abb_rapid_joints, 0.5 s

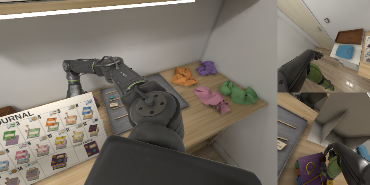R joints 71 51 -82 43 115 -95 -123, 475 -440 70, 2 -6 -100, -38 92 -7, 10, tips 15 31 108, 20 65 109, 6 45 69, -10 42 62, -22 40 56. L joints 126 44 -82 88 89 -98 44, 498 221 524, 0 0 -100, -100 0 0, 96, tips 15 12 123, 21 -106 124, 4 -106 125, -13 -107 122, -28 -104 102. Torso joints 451. Base. Head -75 45. Camera 45 -80 623, 18 -69 -70, -97 -26 0
T_ROB_R: MoveAbsJ [71.0,51.1,-82.0,42.5,114.8,-94.9,-123.4], vmax, fine, tool0;
T_ROB_R: g_MoveTo 9.5;
T_ROB_R: Set_thumb [14.5,30.6,107.6];
T_ROB_R: Set_index [19.5,65.2,109.5];
T_ROB_R: Set_middle [6.3,45.0,69.4];
T_ROB_R: Set_ring [-10.1,42.2,61.5];
T_ROB_R: Set_little [-21.7,40.4,55.9];
T_ROB_L: MoveAbsJ [126.1,43.6,-81.7,87.5,89.0,-97.7,43.8], vmax, fine, tool0;
T_ROB_L: g_MoveTo 96.0;
T_ROB_L: Set_thumb [15.0,12.0,123.1];
T_ROB_L: Set_index [21.1,-105.6,124.2];
T_ROB_L: Set_middle [4.0,-106.2,125.3];
T_ROB_L: Set_ring [-12.5,-106.9,121.5];
T_ROB_L: Set_little [-28.1,-104.4,102.2];
Set_torso [450.8];
Set_base [0.0,0.0,0.0];
Set_head [-75.0,44.7];

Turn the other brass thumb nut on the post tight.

T_ROB_R: MoveAbsJ [70.9,51.2,-82.0,42.7,114.8,-94.7,-123.3], vmax, fine, tool0;
T_ROB_R: g_MoveTo 15.6;
T_ROB_R: Set_thumb [13.8,26.5,106.6];
T_ROB_R: Set_index [20.7,68.6,108.4];
T_ROB_R: Set_middle [6.3,45.0,68.7];
T_ROB_R: Set_ring [-10.2,42.1,61.2];
T_ROB_R: Set_little [-21.1,40.4,55.5];
T_ROB_L: MoveAbsJ [126.1,43.6,-81.6,87.6,89.0,-97.7,43.9], vmax, fine, tool0;
